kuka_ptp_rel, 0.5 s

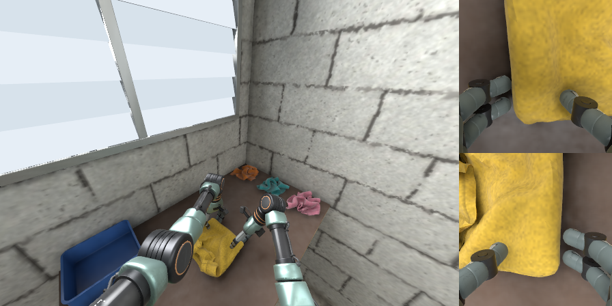R joints 27 -12 83 22 -109 58, 537 -35 41, -5 52 -86, 70 -60 -40, 53, tips 0 -36 146, 12 34 147, -12 34 146. L joints 58 -17 30 -11 -94 -31, 640 77 26, -7 6 -100, -70 71 9, 46, tips 0 32 145, 12 -31 146, -12 -31 147. Torso joints 719. Base. Head 0 28. Camera 146 0 669, 88 0 -47, 0 -100 0

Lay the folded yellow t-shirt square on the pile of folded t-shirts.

R: PTP_REL {A1 -0.19, A2 -0.24, A3 -0.56, A4 -0.34, A5 0.68, A6 -0.29}
R: GRIP(53.3)
L: PTP_REL {A1 0.12, A2 0.06, A3 -1.14, A4 0.07, A5 1.01, A6 0.16}
L: GRIP(47.5)
L: SET_thumb({thumb_x 0.0, thumb_y 0.7, thumb_z 1.1})
